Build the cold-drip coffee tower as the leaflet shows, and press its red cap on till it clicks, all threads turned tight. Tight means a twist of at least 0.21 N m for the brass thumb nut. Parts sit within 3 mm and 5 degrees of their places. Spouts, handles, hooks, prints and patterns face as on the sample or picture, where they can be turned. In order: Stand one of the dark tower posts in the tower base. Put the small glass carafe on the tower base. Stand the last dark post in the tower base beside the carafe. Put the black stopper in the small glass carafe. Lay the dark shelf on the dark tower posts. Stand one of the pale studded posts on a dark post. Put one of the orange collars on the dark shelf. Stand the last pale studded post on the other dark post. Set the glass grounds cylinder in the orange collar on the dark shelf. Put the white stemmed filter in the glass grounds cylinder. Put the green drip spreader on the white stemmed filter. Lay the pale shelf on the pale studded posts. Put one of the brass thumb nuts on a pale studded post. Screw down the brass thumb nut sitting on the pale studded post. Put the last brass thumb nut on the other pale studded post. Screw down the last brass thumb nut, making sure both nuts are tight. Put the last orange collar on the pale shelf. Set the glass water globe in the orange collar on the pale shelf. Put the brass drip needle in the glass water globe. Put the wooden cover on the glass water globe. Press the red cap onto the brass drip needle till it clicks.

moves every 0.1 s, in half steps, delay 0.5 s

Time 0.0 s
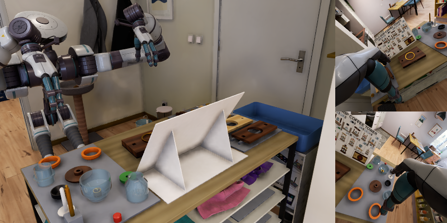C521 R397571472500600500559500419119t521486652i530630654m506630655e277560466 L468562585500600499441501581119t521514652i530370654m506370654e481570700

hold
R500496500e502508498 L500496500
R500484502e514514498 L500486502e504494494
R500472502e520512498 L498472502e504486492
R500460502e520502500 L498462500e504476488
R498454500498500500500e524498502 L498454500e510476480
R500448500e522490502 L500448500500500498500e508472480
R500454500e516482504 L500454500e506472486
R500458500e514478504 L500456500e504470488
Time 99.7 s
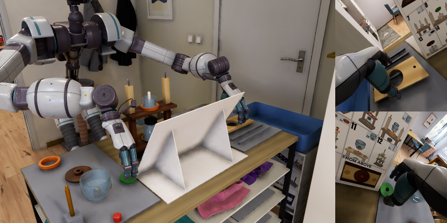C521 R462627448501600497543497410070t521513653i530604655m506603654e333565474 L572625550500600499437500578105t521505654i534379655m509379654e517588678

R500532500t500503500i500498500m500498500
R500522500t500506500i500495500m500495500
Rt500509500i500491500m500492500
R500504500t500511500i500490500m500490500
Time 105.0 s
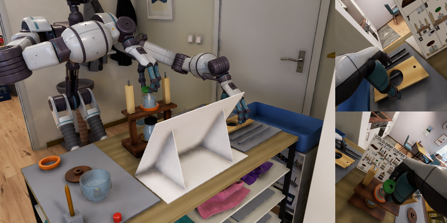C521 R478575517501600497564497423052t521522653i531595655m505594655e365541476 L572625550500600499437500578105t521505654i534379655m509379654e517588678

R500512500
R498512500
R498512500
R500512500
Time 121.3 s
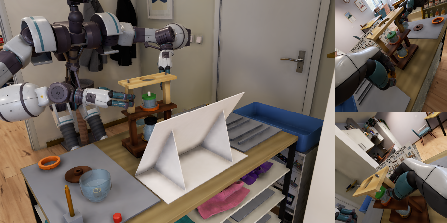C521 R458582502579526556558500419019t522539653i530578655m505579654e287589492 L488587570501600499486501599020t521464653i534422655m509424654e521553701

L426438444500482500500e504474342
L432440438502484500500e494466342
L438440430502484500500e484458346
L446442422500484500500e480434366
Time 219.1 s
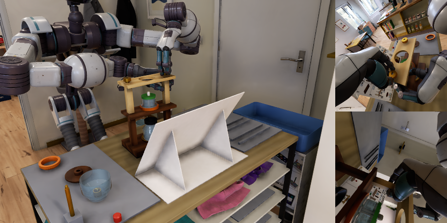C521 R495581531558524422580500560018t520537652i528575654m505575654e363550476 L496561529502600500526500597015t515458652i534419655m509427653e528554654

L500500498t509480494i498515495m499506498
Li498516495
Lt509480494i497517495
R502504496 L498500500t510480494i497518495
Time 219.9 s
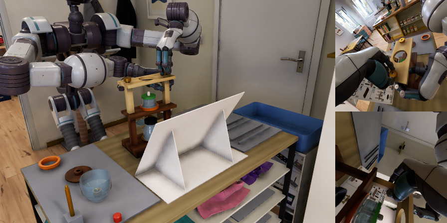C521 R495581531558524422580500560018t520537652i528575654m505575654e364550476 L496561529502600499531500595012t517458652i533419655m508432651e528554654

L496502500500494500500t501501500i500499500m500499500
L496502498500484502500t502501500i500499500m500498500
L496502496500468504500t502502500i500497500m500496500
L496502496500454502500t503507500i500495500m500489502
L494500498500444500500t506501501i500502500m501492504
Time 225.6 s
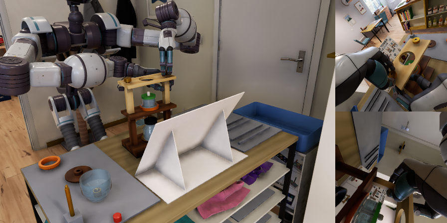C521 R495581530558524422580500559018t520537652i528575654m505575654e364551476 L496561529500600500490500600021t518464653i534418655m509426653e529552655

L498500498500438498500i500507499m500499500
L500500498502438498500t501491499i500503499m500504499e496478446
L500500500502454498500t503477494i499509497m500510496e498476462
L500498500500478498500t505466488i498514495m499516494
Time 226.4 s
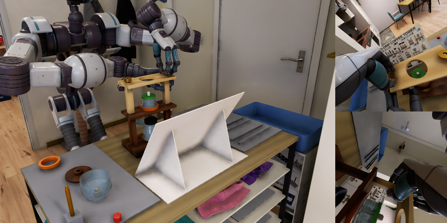C521 R495581531558524422580500559018t520537652i528575654m505576655e364551477 L495561529499600499427500568025t520466653i534422654m509419654e528548643

L502500500502508500500t507468488i496517494m500513495
L502500500500522500500t506470489i496516494m500512495
L502500500500532500500t506472490i496515495m500511496
L502500500500536500500t505476492i497513495m499508497
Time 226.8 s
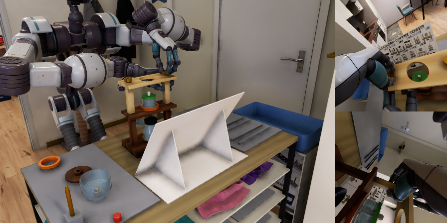C521 R495581530558524422580500560018t520537652i528575654m505576655e363551477 L494561529500600499421501561019t519462652i535422654m508422653e528546641

L500500500500536500500t503476492
L500500498500536500500i498515495m500507497e504500532
L500500498500536502500t500477493i498514496m500506498
L500500498500536502500t499472490i498517495m500507497
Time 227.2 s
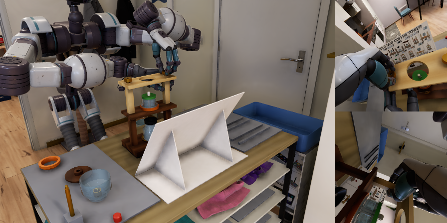C521 R495581530558524422580500560018t520537652i528575654m505576655e363551476 L495561529500600499425500566019t520462653i534422655m509423653e528547643

L500500498498536502500t498471489i498518494m500507497
L500500498498536500500t496472490
L500500498500530500500t494473490m501505497
L498500498500522502500t492475491i497518494m501504498
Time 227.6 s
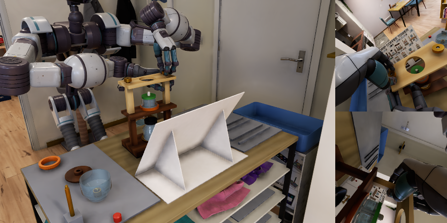C521 R495581530558524422580500559018t520537652i528575654m505576655e363551476 L495561529501600500447500585019t525462653i534420654m508425653e529547651

L498498498500516502500
R500500500 L500500500500498500500t490476491i497517494
hold
L498500498
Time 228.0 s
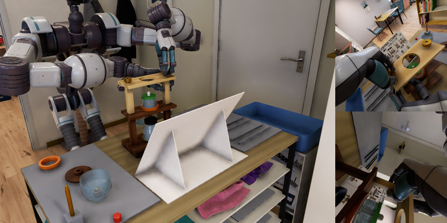C521 R495581530558524422581500559018t520537652i528575654m505576655e363551476 L495561529501600499470501595017t529461653i535420655m508427652e529549655

hold
Lt490477491m501504498
L500500500500500500500t495482494i498514496m501503499
R498502502 L500500500500488500500t497493498i499505499m500501500
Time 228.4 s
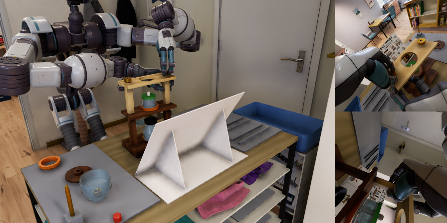C521 R495581530558524422581500559018t520537652i528575654m505576655e363551476 L495561529500600499473501596018t527461653i535420655m508426652e529549655

L498500500500476500500t501500500i500499500m499500500
R498502502 L498500498500480500500t500501500m500499500
Li500499500
Li500499500m500499500
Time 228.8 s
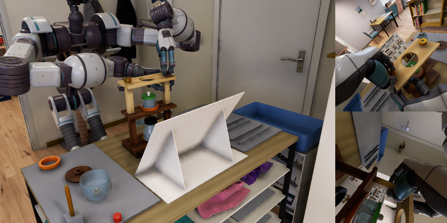C521 R495581530557524422581500559018t520537652i528575654m505576655e363551476 L495561529500600499472501596018t527461653i535420655m508426653e529549655

Lt500501500i500497500m500497500
L500500500t499505500i499494500m500491501
Lt497509500i499494500m501488501
Lt496508500m501491501
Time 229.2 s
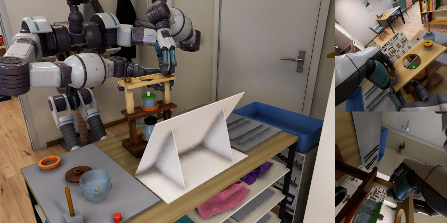C521 R495581530558524422580500559018t520537652i528575654m505576655e363551476 L495561529500600499460501592023t526464653i535418655m508424653e529549653

Lt496504500i500499500
Rt508534487m500490495 L500496500t498500500
R502502500 L500482500t499499500
L494466496
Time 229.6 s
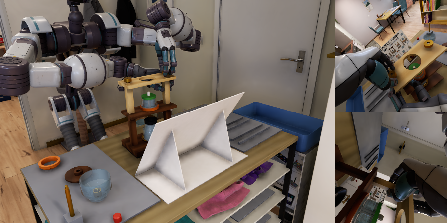C521 R495581530558524422580500559018t520537652i528575654m505576655e363551476 L495561529500600499461501592034t525469653i534413655m508416654e529549653

L476452482500496500500t499499500i500501500m500501500
R500502498502500500500t505523493i501483494m501494498 L454450466500492500500e494466430
R500502498t501505499i500496499m500499500 L430462450502486500500e488468404
R498502500t500499500i500501500m500501500 L414478438502482498500e480472386
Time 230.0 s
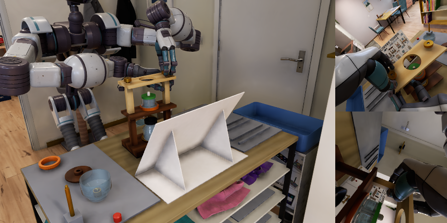C521 R495581530558524422580500559018t520537652i528575654m505575655e363551476 L495561529500600499461501592041t522473653i534412655m509412654e529549653

L406490432500480498500e472474380
Rt501500500m500501500 L406494434500480500500e466476384
Rt501500500i500501500 L408500438500480500500e462470392
R498500504t501497500i499503500m500503500 L418512444500484500500e464456412
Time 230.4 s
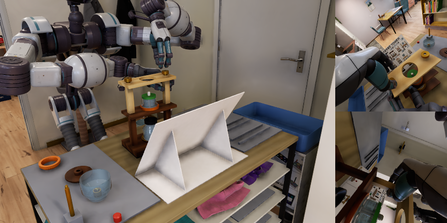C521 R495581531558525422580500559018t520537653i529575654m505576655e364551477 L489551525500600499457501590039t521472653i534413655m509413654e529544645

R488496514t501493500i500509500m500509500 L442524460500490498500e476470446
R476492530t501490500i501511499m501512499 L470528480e488496474
R458488546502498498500t501494501i502509500m501509500 L490518494498498500500
R442488554510494498500t500498500i501504500m501504500e478508494
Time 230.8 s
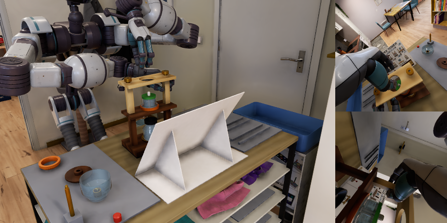C521 R495582531558525422580500559022t520535653i528577655m505578655e364551477 L469549511499600500444500583039t521472653i534413655m509413654e523539621

R434488544522488498500t500501500e446506486
R438492528530484498500e422506484
R452496514534482498500e412508484
R466498504536482498500e410506486
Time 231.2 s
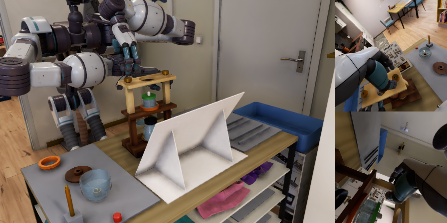C521 R490580536558525423580499560042t521526653i529588654m505589654e364552477 L458554504500600500439500579039t521472653i534413655m509413654e517534607

R476504500536482502500
R476500498536482502500
R470500496536482504500
R464500492538482504500
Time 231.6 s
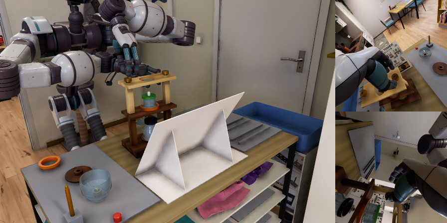C521 R478579544566538435573486566042t521527653i529589654m506590655e350553474 L458553504500600499439501579039t521472653i534413655m509413654e517534607

R456498490538484506500
R450498488538484508500
R446496490536486510500
R442496488538488510500
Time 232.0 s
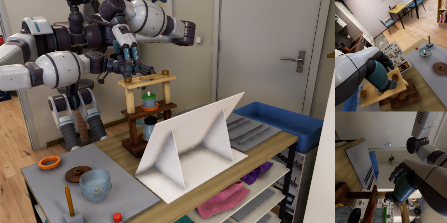C521 R472580545572553456565469569042t521527653i529589654m506590655e332553472 L459554504500600499439501579039t521472653i534413655m509413654e518534607

R438494490538488512500
R442494488536490512500
R456494486530492512500
R470498482526494512500
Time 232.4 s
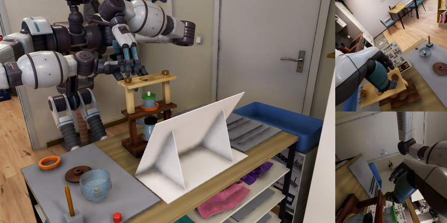C521 R462580544573566479560455566042t521527653i529589654m506590655e313549473 L458554504500600499439501579039t521472653i534413655m509413654e518534607

R478498478526496512500
R480500474526496512500
R480500472524498510500e498410512
R480500472524498512500e500424512
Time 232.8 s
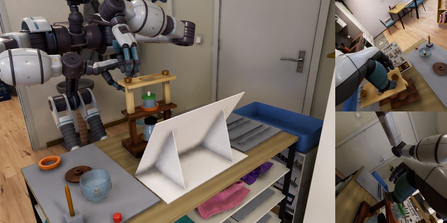C521 R450579543568573502559444558042t521527653i529589654m506590655e298538475 L458554504500600499439501579039t521472653i534413655m509413654e518534607

R476500468528498516500e502426514
R472500462532500518500
R474500458536504518500e492456514
R474502458536504518500e482488508
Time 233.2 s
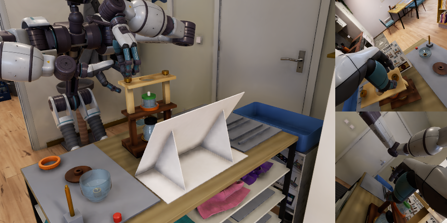C521 R446579540563576516561439550042t521527653i529589654m506590655e296524476 L458554504500600499439501579039t521472653i534413655m509413654e518534607

R476502458534506518500e476506506
R476502456534508516500e474510506
R476508456536510516500e470522506
R476502456534510516500e466530508
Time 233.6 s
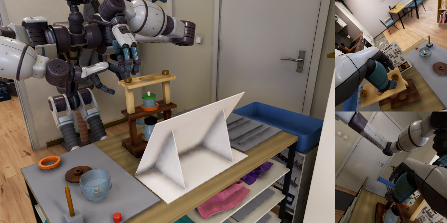C521 R439579532554577535569436534042t521527653i529589654m506590655e293508480 L458554504500600499439501579039t521472653i534413655m509413654e518534607

R476504458534512516500e458534510
R478500458534514514500e460536510
R476504458534516512500e458542512
R478500456532518512500e452542516
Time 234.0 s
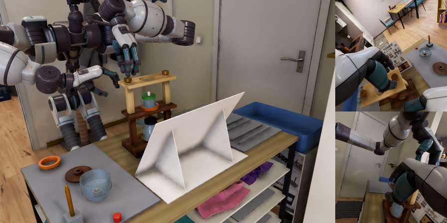C521 R434579524548571551577438514042t521527653i529589654m506590655e288511481 L458554504500600499439501579039t521472653i534413655m509413654e517534607

R478508456534518512500e454550516 L500508502e500510498
R480500456532518508500e456546518 Le502498504
R480502456532520508500e458542522
R480508458534522508500e458544522
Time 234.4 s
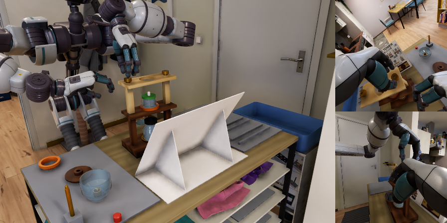C521 R429579517546563562583445494042t521527653i529589654m506590655e282517483 L458554504500600499439501579039t521472653i534413655m509413654e518534607

R484504456534522506500e466542520
R488502454532522506500e470530518
R494504456532522504500
R502504458532522502500
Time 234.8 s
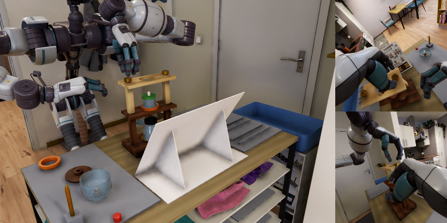C521 R424579506551549570585457468042t521527653i529589654m506590655e270528487 L458554504500600499439501579039t521472653i534413655m509413654e518534607

R516506462532524502500
R528504468532524502500
R536504480530524500500e516522490
R544502488530524498500e520530488
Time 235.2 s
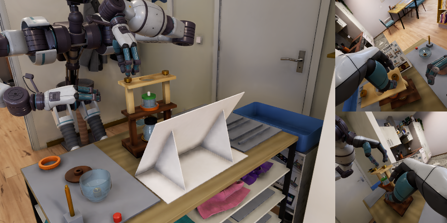C521 R422579497561534572579471446042t521527653i529589654m506590655e264534491 L458554504500600499439501579039t521472653i534413655m509413654e518534607

R552502498526522498500e528536484
R556502504522518498500e536542482
R556502510516514498500e534548484
R552498518508508498500e534536484
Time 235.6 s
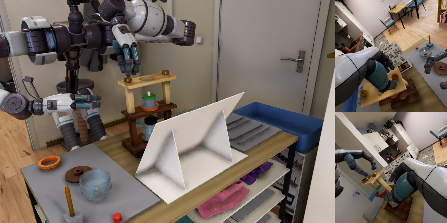C521 R427580490572518567569487429042t521527653i529589654m506590655e266538490 L458554504500600499439501579039t521472653i534413655m509413654e518534607

R540498522504504500500
R522498514
hold
hold
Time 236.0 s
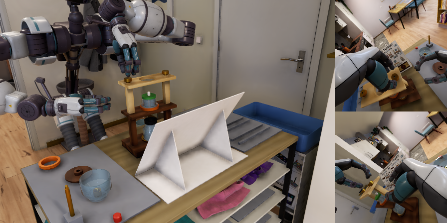C521 R439579490580507559560499420042t521527653i529589654m506590655e272546486 L458554504500600499439501579039t521472653i534413655m509413654e518534607

hold
hold
R514500510t500502500i501498500m500497500 L502514500i500501500m500499500
R532502522t500504500m500498500 L502528500t501495499i499503499m500501500
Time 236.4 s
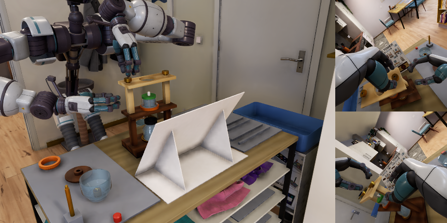C521 R445579493581506558558500419042t521527653i529589654m506590655e277549484 L459554504500600499439501579039t521472653i534413655m509413654e518534607

R548504534t501515497i500491498m500495498 L502534500t500499500i500501500
R556504538t500501500i500499500m500499500 L502530498t500495500i500503500m500502500
R548500534t501507498i500495499m500496499 L500520498t501486497i499508499m500507498
R532500524t500495501i500502501m500500501 L500510500t500499500i500502500m500502500
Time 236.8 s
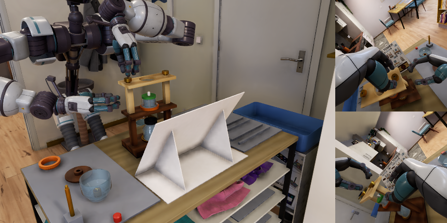C521 R445579493581505558558500419041t521527653i530589654m506589655e277549484 L458555504500600499439501579039t521472653i534413655m509413654e518534607

R516500514t500500501i500498501m500497501 L498502502t500504501i500503500m500503501
R506500506500500498500i500498501m500496501 Li500499500m500502501
Rt500502501i500496500m500495500 Lm500504500
Rt500504501i500495500m500494500 Lt500497500i500501500m500501500
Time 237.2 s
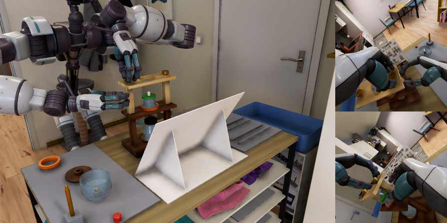C521 R456580501581505558558500419030t522534652i530584654m506585654e288549479 L459561504500600500439501579028t522465653i534417654m509416654e518538608

Rt500504500i500495500m500499500 Lt501482496i499509499m500506498
Rt499505500i500495500 L500500500t500498499i500500501m500501500
R500500502t499506499i500500499 Lt500499500i500499500m500499500
Rt500507498i500494498m500495498 Lt501486497i499506498m500505499
